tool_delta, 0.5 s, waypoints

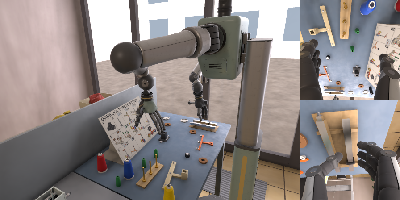R 369 633 1370, 16 98 -9, 52 0 85, 32, tips 0 -25 145, 23 24 146, 0 24 146, -23 24 146. L -28 453 891, 0 100 -1, -86 1 52, 126, tips 0 76 145, 23 -74 147, 0 -74 147, -23 -74 147. Base. Camera 701, -2 33 94, 100 5 0

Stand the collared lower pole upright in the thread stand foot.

R504498534500499500501t500500500i500500500m500500500r500500500 L500500500 B500500500
